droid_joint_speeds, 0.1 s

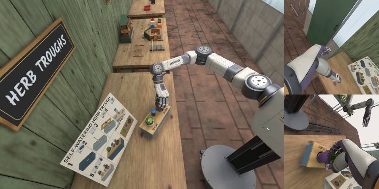R joints 73 87 -73 86 130 -83 -112, 456 -475 143, 34 7 -94, -21 98 0, 51, tips 15 14 124, 21 80 125, 4 80 125, -13 74 122, -27 77 109. L joints 40 31 -12 132 34 -89 103, 559 158 314, 51 -77 -39, -80 -59 11, 96, tips 15 12 123, 21 -106 124, 4 -106 125, -13 -107 122, -28 -104 102. Torso joints 693. Camera 724 -16 859, -20 -62 -76, -91 40 -8

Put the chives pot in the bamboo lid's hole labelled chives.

[-0.17, -0.01, -0.09, -0.02, 0.03, 0.19, -0.17, 0.62, 0.000, 0.000, 0.000, 0.000, 0.000, 0.000, 0.000, 0.000, 0.000, 0.000, 0.000, 0.000, 0.000, 0.000, 0.000, 0.00, 0.00, 0.00, 0.00, 0.00, 0.01, 0.00, 0.00, 0.000, 0.000, 0.000, 0.000, 0.000, 0.000, 0.000, 0.000, 0.000, 0.000, 0.000, 0.000, 0.000, 0.000, 0.000, 0.000]
